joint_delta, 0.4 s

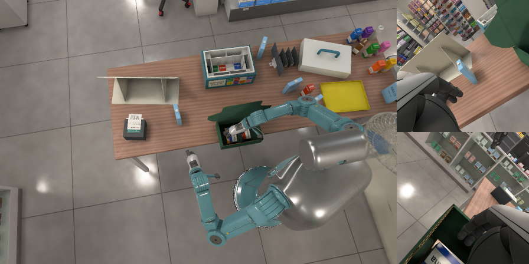R joints 58 15 -71 100 45 -65 12, 431 68 862, 0 0 -100, 45 89 0, 51, tips 15 14 125, 21 79 126, 4 80 125. L joints 6 47 21 131 58 -88 5, 418 361 981, 8 -3 -100, -96 26 -8, 96, tips 15 12 123, 21 -106 124, 4 -106 125. Torso joints 302. Base. Camera 221 487 2278, 23 -18 -96, -60 -80 0

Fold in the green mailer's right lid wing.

R530486516567509424556500t500499500i500500500m500500500 L500500499500500500500500t500500500i500500500m500500500 B500500500
